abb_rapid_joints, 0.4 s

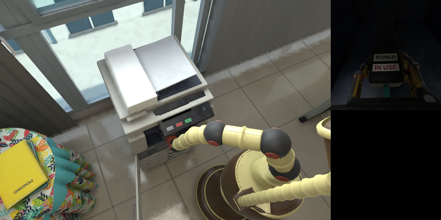R joints -43 35 70 57 -124 44 -19, 629 347 234, 82 -1 -57, 0 -100 1, 69. Torso joints 225. Camera 80 583 1635, 41 -20 -89, -42 -91 1
MoveAbsJ [-43.3,34.7,69.6,57.2,-124.1,43.5,-19.1], vmax, fine, tool0;
g_MoveTo 69.2;
Set_torso [224.6];

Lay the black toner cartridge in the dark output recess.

MoveAbsJ [-42.9,35.4,69.0,56.8,-124.1,42.6,-19.6], vmax, fine, tool0;
g_MoveTo 92.3;
